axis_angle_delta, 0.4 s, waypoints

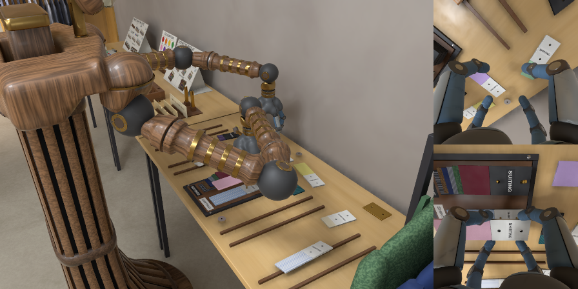R 532 -193 87, 0 0 -100, 68 -73 0, 80, tips 0 -50 178, 50 -1 178, -1 49 178, -50 0 179. L 763 7 115, 0 0 -100, 4 100 0, 100, tips 0 60 178, 60 0 179, 0 -60 179, -60 0 179. Base. Camera -183 -1224 928, 42 76 -49, 86 -50 -4

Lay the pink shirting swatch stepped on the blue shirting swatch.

right position: 0.0 0.0 -0.5; gripper: 6.5; thumb: 0.0 0.6 -0.2; index: -0.8 0.4 -0.2; middle: 0.5 -0.7 -0.2; ring: 0.9 -0.6 -0.2
left position: 0.0 0.0 0.0; gripper: 10.0; thumb: 0.0 0.0 0.0; index: 0.0 0.0 0.0; middle: 0.0 0.0 0.0; ring: -0.1 0.0 0.0
base: 0.0 0.0 0.0
